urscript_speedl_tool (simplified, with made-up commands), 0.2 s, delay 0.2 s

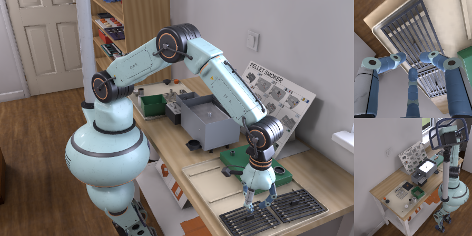R 225 694 693, 1 100 0, 59 0 81, 28, tips 0 -22 146, 19 11 146, -19 11 146. Base. Camera 786, 0 50 87, 100 1 0

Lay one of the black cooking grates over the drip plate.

speedl(in_tool([0.004, 0.000, 0.090, 0.00, 0.00, 0.00]), a=5)
rq_move(204)
set_thumb([0.000, 0.000, 0.000])
set_index([0.000, 0.000, 0.000])
set_middle([0.000, 0.000, 0.000])
set_base([0.000, 0.000, 0.00])
